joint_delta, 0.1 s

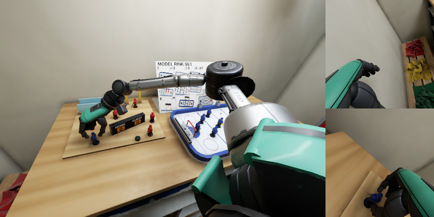R joints 112 56 -116 98 129 -39 -49, 531 -144 56, 5 12 -99, 36 93 13, 16, tips 14 25 124, 15 70 125, 6 43 74, -10 40 66, -21 39 59. L joints -35 61 86 126 89 -97 7, 314 463 233, 0 0 -100, -100 0 0, 96, tips 15 12 123, 21 -106 124, 4 -106 125, -13 -107 122, -28 -104 102. Torso joints 230. Base. Head -46 29. Camera 126 -65 439, 54 -63 -56, -71 -70 10

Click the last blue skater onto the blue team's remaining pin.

R499498501497501496498499t500500500i500498500m500501500r500500500l500500500 B500500500 E501500
